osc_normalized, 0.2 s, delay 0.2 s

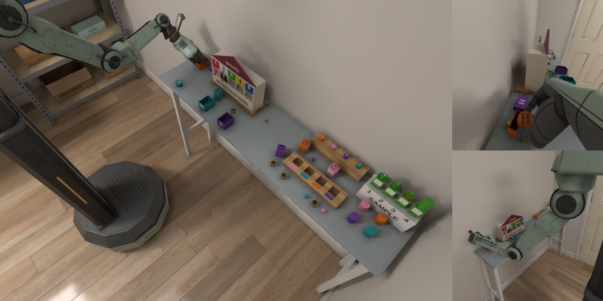R 767 -23 56, 49 -9 -87, -17 -99 0, 22, tips 20 27 149, 20 82 150, 8 53 76, -14 51 67. Base. Camera 31 -1012 1008, 37 41 -83, 72 -69 -2

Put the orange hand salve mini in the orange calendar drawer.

[-0.002, 0.001, 0.038, 0.000, 0.000, 0.000, 0.46, 0.000, -0.047, 0.000, 0.000, 0.042, 0.000, 0.000, -0.003, 0.022, 0.000, -0.006, 0.022, 0.000, 0.000, 0.000]
